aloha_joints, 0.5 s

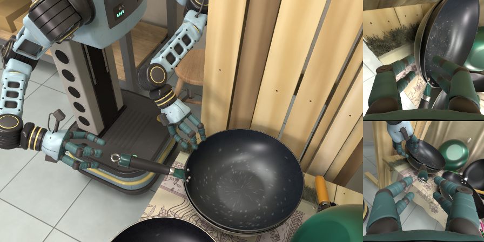R joints -51 -7 61 129 109 -73 -19, 244 -393 173, 87 36 -33, 48 -76 44, 40, tips 19 -28 131, 19 28 131, -19 28 131, -19 -28 131. L joints 68 -18 -101 75 -151 81 87, 436 -205 118, 65 -13 -75, 71 -24 66, 33, tips 19 25 131, 19 -25 131, -19 -25 131, -19 25 131. Torso joints 451. Camera 659 -741 860, -29 60 -75, 90 44 0
[1.183, -0.316, -1.758, 1.311, -2.644, 1.408, 1.511, 0.30, 0.019, 0.025, 0.131, 0.019, -0.025, 0.131, -0.019, -0.025, 0.131, -0.019, 0.025, 0.131, -0.894, -0.119, 1.065, 2.244, 1.908, -1.273, -0.340, 0.36, 0.019, -0.028, 0.131, 0.019, 0.028, 0.131, -0.019, 0.028, 0.131, -0.019, -0.028, 0.131, 0.451]

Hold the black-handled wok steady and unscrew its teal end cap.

[1.156, -0.331, -1.783, 1.219, -2.662, 1.328, 1.497, 0.30, 0.019, 0.025, 0.130, 0.019, -0.025, 0.132, -0.019, -0.025, 0.132, -0.019, 0.025, 0.132, -0.917, -0.105, 1.052, 2.246, 1.924, -1.250, 0.830, 0.35, 0.019, -0.028, 0.131, 0.019, 0.028, 0.132, -0.019, 0.028, 0.132, -0.019, -0.028, 0.132, 0.451]
